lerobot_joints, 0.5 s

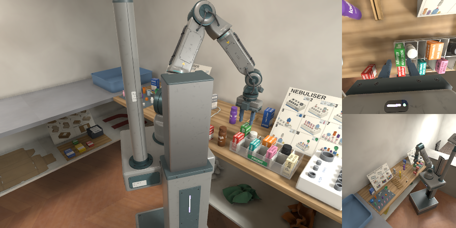R joints 45 32 -49 126 39 39 -62, 89 -397 939, 0 0 -100, -87 -50 0, 42. Torso joints 555. Base. Camera -677 177 1450, 86 -21 -46, -25 -97 -2
{"j1.pos": 44.6, "j2.pos": 31.7, "j3.pos": -49.4, "j4.pos": 125.8, "j5.pos": 39.2, "j6.pos": 39.0, "j7.pos": -61.7, "grip.pos": 38, "t1.pos": 554.7, "forward.pos": 0.0, "left.pos": 0.0, "turn_left.pos": 0.0}

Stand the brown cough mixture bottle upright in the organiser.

{"j1.pos": 29.1, "j2.pos": 18.7, "j3.pos": -58.5, "j4.pos": 140.4, "j5.pos": 30.0, "j6.pos": 32.9, "j7.pos": -52.0, "grip.pos": 50, "t1.pos": 554.4, "forward.pos": -0.2, "left.pos": 0.0, "turn_left.pos": 0.0}
